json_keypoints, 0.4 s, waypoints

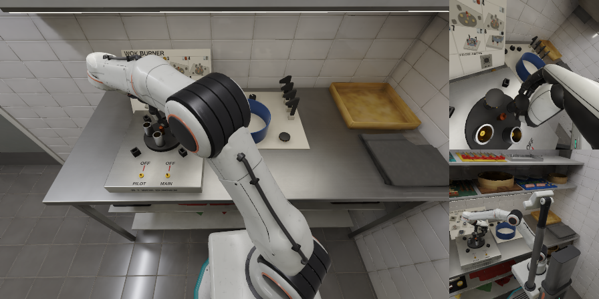R 601 305 162, 0 -1 -100, 37 -93 0, 43, tips 21 33 177, 34 97 178, 8 98 178, -14 61 79, -31 60 72. Base. Camera 16 151 711, 60 -6 -80, -10 -100 0
{"arm": {"points": [600.8, 305.8, 281.9, 588.9, 334.4, 161.7, 612.5, 275.7, 162.0], "thumb": [21.4, 32.6, 176.6], "index": [34.4, 96.5, 178.3], "middle": [8.4, 97.9, 177.8], "ring": [-14.0, 61.2, 79.1], "little": [-31.3, 59.8, 72.5]}, "base": [0.0, 0.0, 0.000]}

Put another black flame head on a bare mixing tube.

{"arm": {"points": [600.7, 306.4, 270.4, 592.3, 327.9, 150.2, 610.5, 282.9, 150.7], "thumb": [22.2, 48.2, 173.5], "index": [33.1, 88.5, 176.6], "middle": [9.0, 91.9, 176.1], "ring": [-14.2, 61.5, 78.8], "little": [-30.7, 59.7, 72.5]}, "base": [0.1, 0.2, 0.000]}
